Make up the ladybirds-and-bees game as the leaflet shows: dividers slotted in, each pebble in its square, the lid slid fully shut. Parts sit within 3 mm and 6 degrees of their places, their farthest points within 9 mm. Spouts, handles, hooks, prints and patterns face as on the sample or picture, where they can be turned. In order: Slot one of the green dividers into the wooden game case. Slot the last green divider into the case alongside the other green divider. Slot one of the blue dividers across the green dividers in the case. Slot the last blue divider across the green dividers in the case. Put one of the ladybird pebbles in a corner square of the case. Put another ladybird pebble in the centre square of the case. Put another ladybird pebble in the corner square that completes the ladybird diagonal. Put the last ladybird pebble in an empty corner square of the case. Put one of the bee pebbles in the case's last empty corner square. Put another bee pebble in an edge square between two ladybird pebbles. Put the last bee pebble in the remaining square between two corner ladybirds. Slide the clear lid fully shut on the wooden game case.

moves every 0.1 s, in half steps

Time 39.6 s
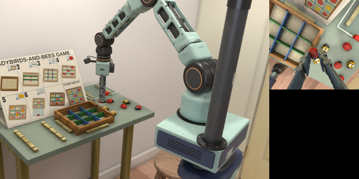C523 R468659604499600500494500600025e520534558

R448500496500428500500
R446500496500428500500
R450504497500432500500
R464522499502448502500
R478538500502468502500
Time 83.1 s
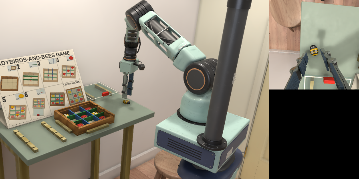C523 R500668638499600499456499410043e508554563

R500504498
hold
hold
R500500500
R500508502
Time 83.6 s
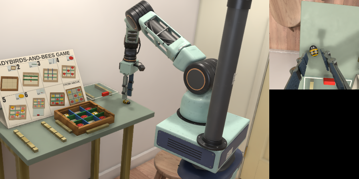C523 R500669638499600499456499410043e507554563

R500520502500498500500
R500528500
R500528500502498500500
R498520502502498500500
hold
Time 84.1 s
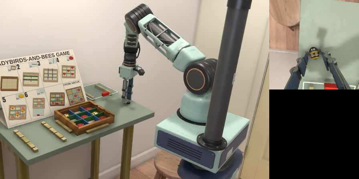C523 R500675638499600500458500409043e507557565

hold
R500500500500500500479
hold
hold
hold
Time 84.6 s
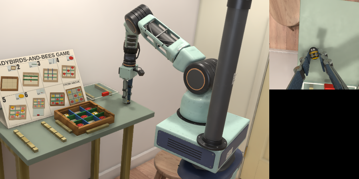C523 R500675638499600500458500409026e507558565

hold
hold
R500500500500500500494
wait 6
R500486500
R500470500
R500450498
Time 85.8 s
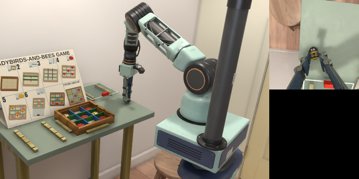C523 R500671638499600500458500409026e507556564

R499438496500498500500
R490440480500488500500
R477456459498478498500
R464478434498468498500
R453494416500458500500
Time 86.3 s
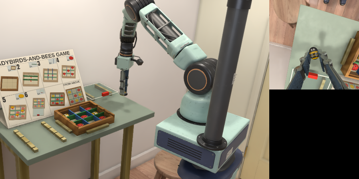C523 R493660627499600500476500403026e506544555

R448498409500452500500
R446498406498452500500
R446500406498452500500
R448502407500452500500
R448500407500452500500
